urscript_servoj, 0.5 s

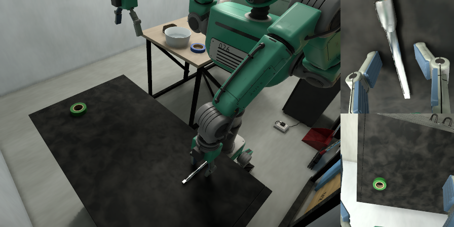R joints 170 -7 -7 100 9 -71 -9, 443 -293 1181, 0 0 -100, 0 100 0, 116. L joints 137 -6 9 97 -3 -39 13, 524 190 913, 0 0 -100, 0 100 0, 46. Torso joints 275. Base. Camera 862 370 1510, -50 -50 -70, -73 68 4
servoj([2.9691, -0.1282, -0.1282, 1.7421, 0.1559, -1.2450, -0.1555]) # right
rq_move(0) # right
servoj([2.3960, -0.1125, 0.1628, 1.6987, -0.0503, -0.6874, 0.2331]) # left
rq_move(154) # left
set_torso([0.275])
set_base([0.000, 0.000, 0.0000])

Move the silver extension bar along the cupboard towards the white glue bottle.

servoj([2.9650, -0.1301, -0.1255, 1.7448, 0.1584, -1.2382, -0.1538]) # right
servoj([2.4032, -0.1132, 0.1650, 1.6975, -0.0490, -0.6964, 0.2342]) # left
rq_move(235) # left
set_base([0.000, 0.000, -0.0003])
